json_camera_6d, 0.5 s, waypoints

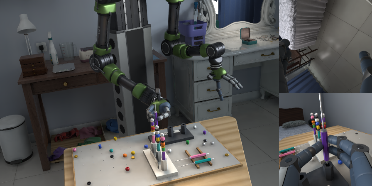R 70 103 1222, -21 38 -90, -97 0 22, 7, tips 0 -13 145, 12 11 147, -12 11 147. L 471 -2 1537, 45 86 -23, -34 40 85, 126, tips 0 75 145, 12 -74 147, -12 -74 147. Base. Camera 670, -9 -93 -37
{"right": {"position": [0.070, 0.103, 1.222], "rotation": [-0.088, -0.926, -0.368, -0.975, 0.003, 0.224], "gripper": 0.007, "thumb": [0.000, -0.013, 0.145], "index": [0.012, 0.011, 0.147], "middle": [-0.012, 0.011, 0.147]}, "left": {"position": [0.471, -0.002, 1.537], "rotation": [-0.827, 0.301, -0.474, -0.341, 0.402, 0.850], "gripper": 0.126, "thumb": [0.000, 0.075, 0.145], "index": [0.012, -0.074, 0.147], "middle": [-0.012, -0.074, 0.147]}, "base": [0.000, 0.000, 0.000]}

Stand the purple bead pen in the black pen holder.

{"right": {"position": [0.070, 0.122, 1.226], "rotation": [-0.088, -0.926, -0.368, -0.962, -0.018, 0.273], "gripper": 0.000, "thumb": [0.000, -0.006, 0.142], "index": [0.012, 0.005, 0.144], "middle": [-0.012, 0.005, 0.144]}, "left": {"position": [0.471, -0.002, 1.537], "rotation": [-0.827, 0.302, -0.474, -0.340, 0.402, 0.850], "gripper": 0.126, "thumb": [0.000, 0.075, 0.145], "index": [0.012, -0.074, 0.147], "middle": [-0.012, -0.074, 0.147]}, "base": [0.000, 0.000, 0.000]}
